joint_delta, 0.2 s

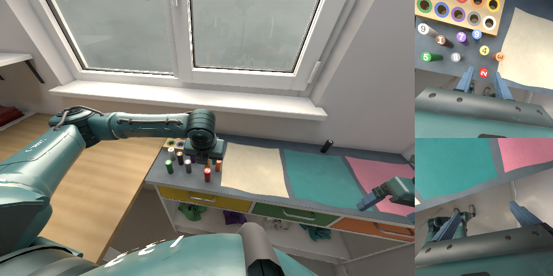R joints 31 72 -30 106 76 -96 25, 400 -413 878, 0 0 -100, 0 -100 0, 110. L joints 75 36 -82 120 60 -94 85, 430 111 899, 31 4 -95, 9 -100 -1, 43. Torso joints 365. Base. Head 15 42. Camera 110 21 1300, 72 19 -67, 26 -97 0

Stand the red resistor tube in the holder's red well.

R501500501500501499500500 L499489491499484504513500 T499 B500500500
